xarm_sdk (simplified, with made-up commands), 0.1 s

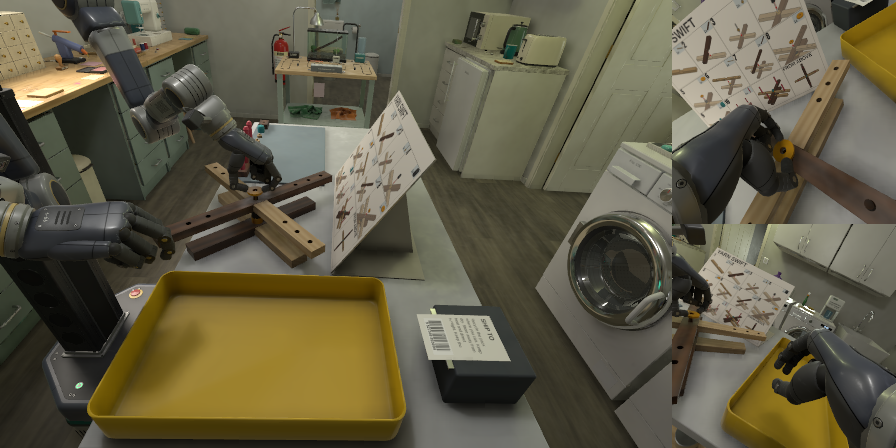R 386 -355 953, 39 34 -86, 88 13 45, 12, tips 15 33 124, 24 60 126, 6 60 125, -10 40 66, -21 39 60. L 478 -89 897, 1 -15 -99, -100 -9 0, 16, tips 16 -24 106, 17 -67 108, 6 -45 64, -10 -42 57, -22 -42 52. Base. Camera 615 -716 1276, 6 81 -58, 100 -2 6
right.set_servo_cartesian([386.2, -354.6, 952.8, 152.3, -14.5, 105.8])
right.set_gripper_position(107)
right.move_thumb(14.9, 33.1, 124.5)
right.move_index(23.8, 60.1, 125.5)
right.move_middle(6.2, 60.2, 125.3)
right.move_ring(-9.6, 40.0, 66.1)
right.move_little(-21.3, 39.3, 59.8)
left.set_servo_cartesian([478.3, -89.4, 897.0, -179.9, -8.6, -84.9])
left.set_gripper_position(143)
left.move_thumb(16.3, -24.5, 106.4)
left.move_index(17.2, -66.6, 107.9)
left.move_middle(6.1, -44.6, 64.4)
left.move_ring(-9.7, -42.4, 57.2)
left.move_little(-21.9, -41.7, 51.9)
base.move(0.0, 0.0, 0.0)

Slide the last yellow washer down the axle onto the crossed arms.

right.set_servo_cartesian([386.2, -354.8, 952.7, 152.3, -14.5, 105.8])
right.set_gripper_position(110)
right.move_thumb(15.1, 33.2, 124.4)
right.move_index(23.3, 60.5, 124.9)
right.move_middle(6.2, 60.0, 125.0)
right.move_ring(-9.6, 40.3, 66.5)
right.move_little(-21.0, 39.4, 60.1)
left.set_servo_cartesian([478.9, -89.7, 890.7, -179.5, -8.9, -84.9])
left.set_gripper_position(6)
left.move_thumb(15.6, -26.4, 104.8)
left.move_index(18.7, -60.8, 105.8)
left.move_middle(6.0, -44.6, 64.3)
left.move_ring(-9.8, -42.6, 57.2)
left.move_little(-21.6, -41.7, 51.8)
base.move(0.0, -0.1, 0.0)
